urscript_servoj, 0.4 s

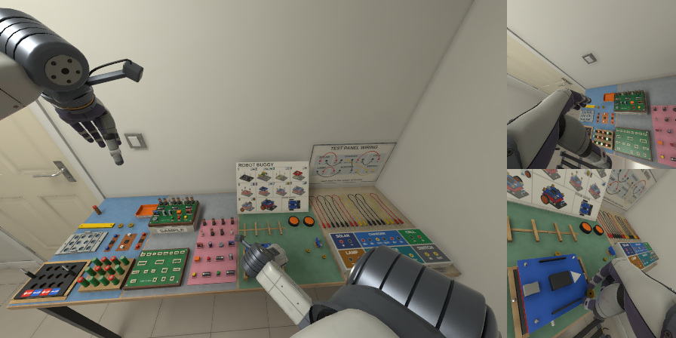R joints -14 8 -8 119 -32 -104 84, 347 -313 91, 0 0 -100, 12 -99 0, 4, tips 14 34 124, 16 61 125, 6 44 67, -10 40 60, -21 40 54. L joints 107 12 -74 78 68 -96 61, 616 -6 588, 0 0 -100, -100 0 0, 96, tips 15 12 123, 21 -106 124, 4 -106 125, -13 -107 122, -28 -104 102. Torso joints 859. Base. Camera 123 -52 788, 65 -50 -57, -61 -80 0
servoj([-0.2420, 0.1417, -0.1337, 2.0824, -0.5538, -1.8132, 1.4724]) # right
rq_move(244) # right
set_thumb([0.014, 0.034, 0.124]) # right
set_index([0.016, 0.061, 0.125]) # right
set_middle([0.006, 0.044, 0.067]) # right
set_ring([-0.010, 0.040, 0.060]) # right
set_little([-0.021, 0.040, 0.054]) # right
servoj([1.8598, 0.2136, -1.2906, 1.3559, 1.1855, -1.6827, 1.0722]) # left
rq_move(0) # left
set_thumb([0.015, 0.012, 0.123]) # left
set_index([0.021, -0.106, 0.124]) # left
set_middle([0.004, -0.106, 0.125]) # left
set_ring([-0.013, -0.107, 0.122]) # left
set_little([-0.028, -0.104, 0.102]) # left
set_torso([0.859])
set_base([0.000, 0.000, 0.0000])

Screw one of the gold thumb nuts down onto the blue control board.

servoj([-0.4589, 0.5680, -0.1682, 2.2193, -0.1394, -1.2826, 1.0754]) # right
rq_move(228) # right
set_thumb([0.014, 0.030, 0.124]) # right
set_index([0.016, 0.063, 0.125]) # right
set_middle([0.006, 0.044, 0.069]) # right
set_little([-0.021, 0.040, 0.055]) # right
servoj([1.8577, 0.2134, -1.2913, 1.3487, 1.1851, -1.6786, 1.0664]) # left
set_base([0.000, 0.000, -0.0001])
